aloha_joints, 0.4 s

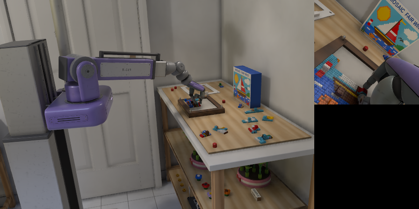R joints -34 79 54 -22 -50 38, 589 319 51, -2 -2 -100, 99 11 -2, 0, tips 15 37 122, 16 65 122, 7 34 79, -8 29 72, -18 31 64. Torso joints 653. Base. Camera 355 -1212 582, 1 95 -33, 100 -3 -8
[-0.597, 1.385, 0.054, -0.385, -0.864, 0.660, 0.00, 0.015, 0.037, 0.122, 0.016, 0.065, 0.122, 0.007, 0.034, 0.079, -0.008, 0.029, 0.072, -0.018, 0.031, 0.064, 0.653, 0.000, 0.000, 0.000]

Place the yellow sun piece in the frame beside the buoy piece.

[-0.597, 1.385, 0.054, -0.385, -0.864, 0.660, 0.07, 0.015, 0.029, 0.122, 0.015, 0.070, 0.122, 0.007, 0.035, 0.082, -0.008, 0.030, 0.074, -0.017, 0.031, 0.066, 0.653, 0.000, 0.000, 0.000]
